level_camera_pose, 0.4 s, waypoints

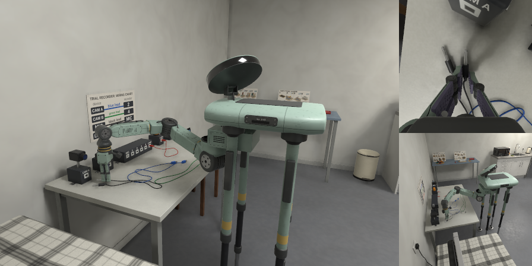R -478 565 1207, 0 100 0, -1 0 100, 13. Base. Camera 598, 0 25 97, 100 -2 0
R381641552500600500499500600013 B500500500

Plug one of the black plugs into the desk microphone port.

R388632568500600500522500598007
